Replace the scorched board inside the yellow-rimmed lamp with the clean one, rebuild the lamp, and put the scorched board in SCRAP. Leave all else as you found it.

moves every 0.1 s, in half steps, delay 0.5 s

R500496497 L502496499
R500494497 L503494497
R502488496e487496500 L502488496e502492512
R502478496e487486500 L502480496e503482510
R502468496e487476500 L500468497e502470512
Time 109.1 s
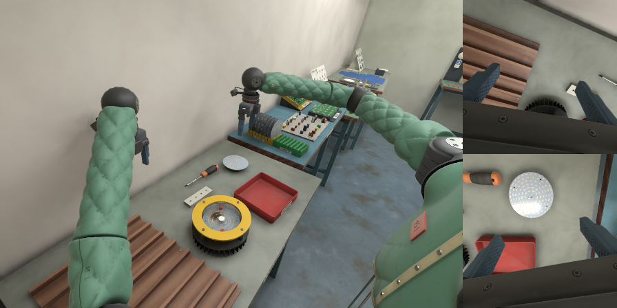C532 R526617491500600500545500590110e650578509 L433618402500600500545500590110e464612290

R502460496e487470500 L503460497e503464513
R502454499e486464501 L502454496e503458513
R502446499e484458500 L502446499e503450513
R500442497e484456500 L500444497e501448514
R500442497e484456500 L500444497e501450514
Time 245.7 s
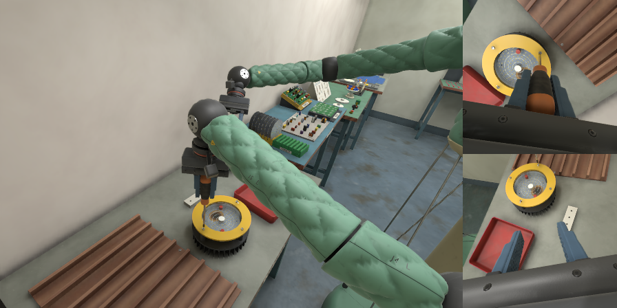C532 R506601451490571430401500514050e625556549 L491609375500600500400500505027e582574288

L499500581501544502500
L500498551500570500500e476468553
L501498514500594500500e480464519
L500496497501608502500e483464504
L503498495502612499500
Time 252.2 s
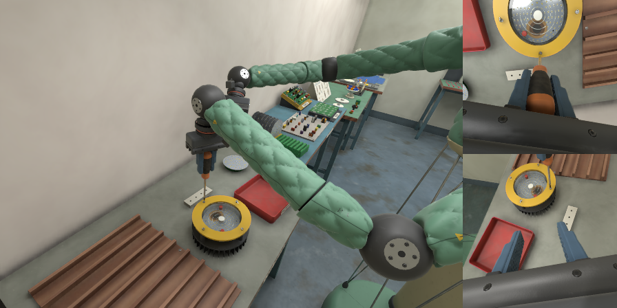C532 R506601451490571430401500514050e624557549 L489611404500600499407500464027e584586323

L502494496500610500500
L504496499502608499500e478460492
L503496497502610499500
L500494497500610500500
L502496499500610500500
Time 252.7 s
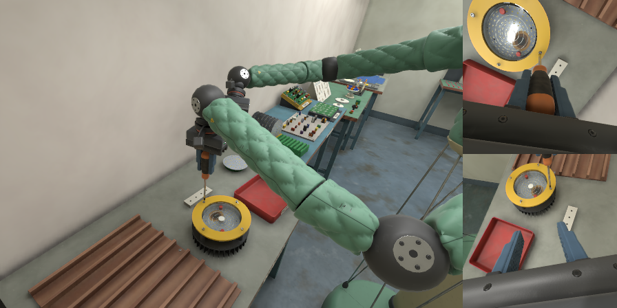C532 R506601451490571430401500514050e625556549 L489611403500600500419500558027e578577314

L503496497500608500500
L503496497502610499500e481464502
L503494497502612499500
L502494499500602500500
L503496497500560500500
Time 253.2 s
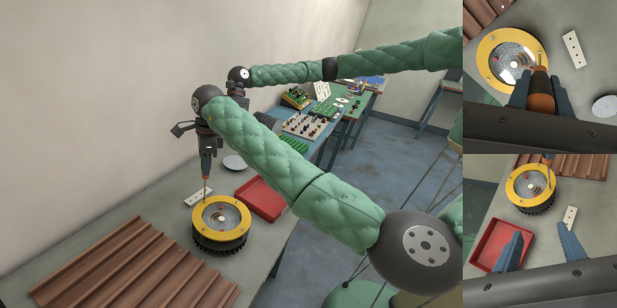C532 R506601451490571430401500514050e625556549 L489611404500600500504500600027e574568309

hold
hold
hold
L502500499
L500506500
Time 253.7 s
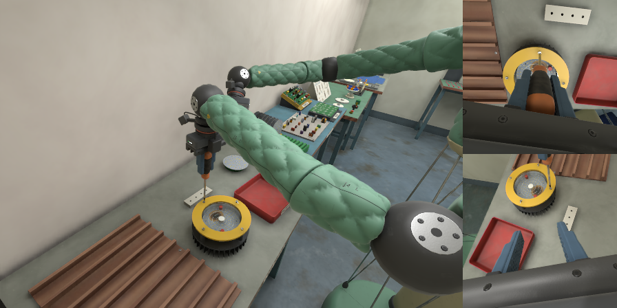C532 R506601451490571430401500514050e625557549 L489611404500600500578500563027e571561306

L500508500500496500500
L502508499501492502500
L503504497501480502500
L503500497501464502500
L503500497500436500500e503512526
L503500497502410499500
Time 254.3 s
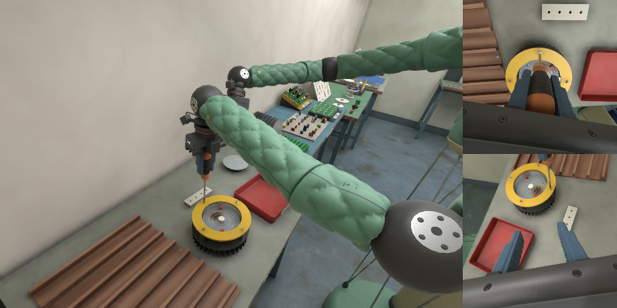C532 R506601451490571430401500514050e625557549 L489612404500600500578500562027e571562306

L503500497503396500500
L503500497501394502500
L504500499500394500500e509526534
L503500497500392500500
L503500497503396500500
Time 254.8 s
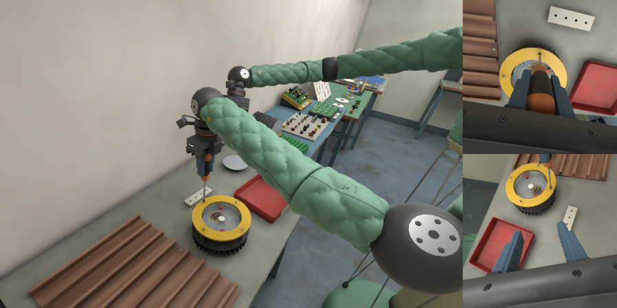C532 R506601451490571430401500514050e624556549 L489613404500600500552500586027e572565307

L505500496503396500500
L503500497500392500500e514528540
L503500497500394500500
L503500497502396499500
L503500497500394500500e515524544
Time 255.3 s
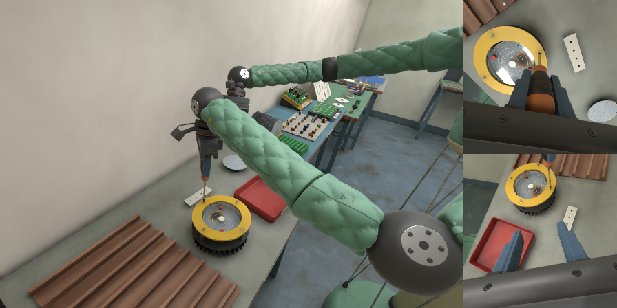C532 R506601451490571430401500514050e624557549 L489613404500600499461500592027e576573311

L503500497500394500500
L503500497503394500500
L504500499500396500500e516522549
L503498497500402500500
L503490497500442500500
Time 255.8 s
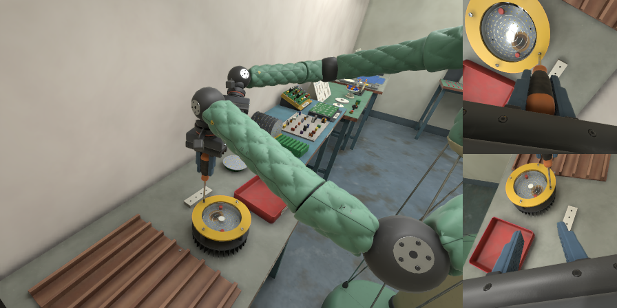C532 R506601451490571430401500514050e624556549 L489613404500600500402500522027e581582318

L503482497502490499500
L503482497500544500500
L503490497500586500500e472462481
L503494497500606500500e469456474
L500496497502608499500
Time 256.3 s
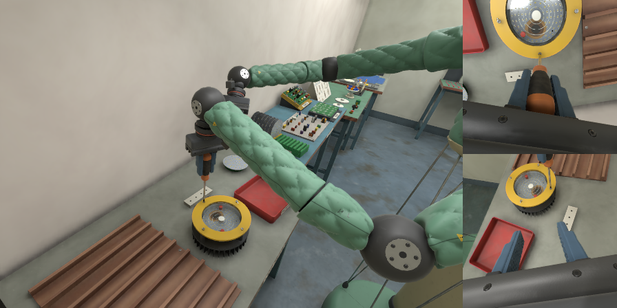C532 R506601451490571430401500514050e624556549 L489613404500600500422499437027e586589326

L500496497502608499500
L502496499502606499500e475458485
L503494497500608500500
L502494496500608500500
L503496497502610499500
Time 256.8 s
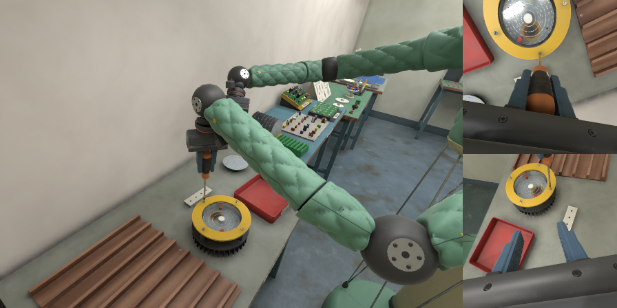C532 R506601451490571430401500514050e624556549 L489611404500600499400500491027e581582319

L502496499502610499500e478458495
L502496499502610499500
L502494499500610500500
L503496497500608500500
L502494499500608500500
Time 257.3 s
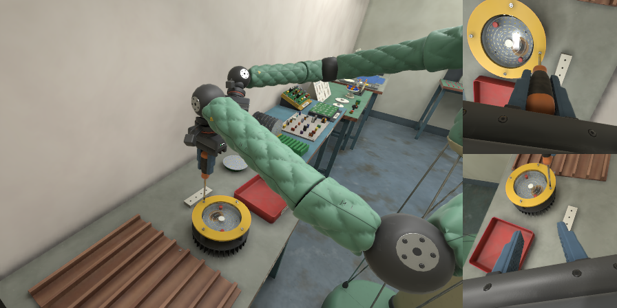C532 R506601451490571430401500514050e625556549 L489611404500600500437500577027e576574312

L503496497502610499500e481464505
L503496497502610499500
L503494497500608500500
L502496499501610502500
L502496499501610502500e486470511
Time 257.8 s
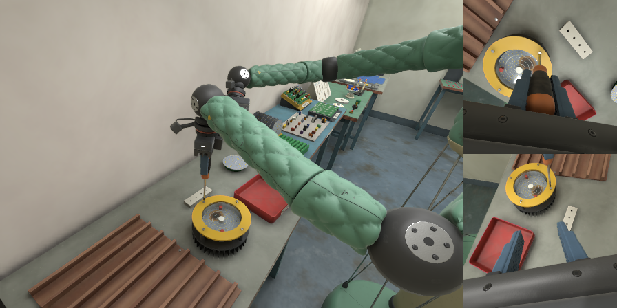C532 R506601451490571430401500514050e625556549 L489611403500600500530500595027e572565307

L503496497500610500500
L502494499500610500500
L503496497500608500500
L502496499500610500500
L502494499500602500500e488476517
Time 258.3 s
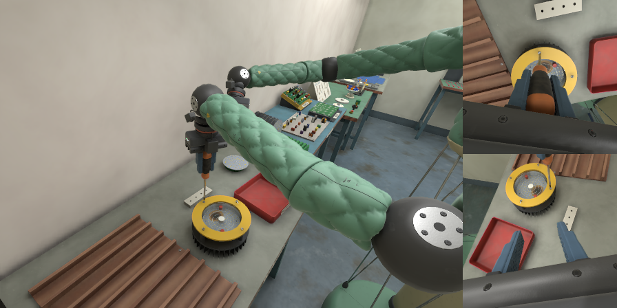C532 R506601451490571430401500514050e625556549 L489611403500600500596500528027e569557304

L503496497500566500500
hold
L503496497500504500500
hold
hold
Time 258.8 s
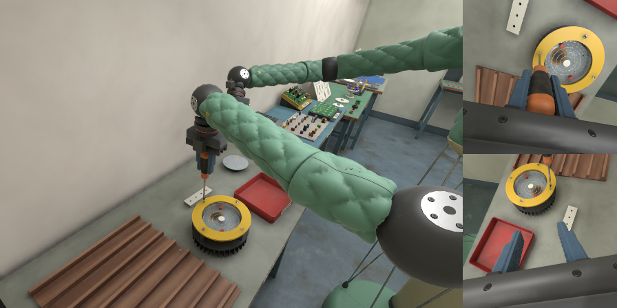C532 R506601451490571430401500514050e625556549 L489611404500600500576500435027e567551303

L502506499500496500500
L502514499500490500500
L503512497500478500500
L503502497501464502500
L502500496501436502500
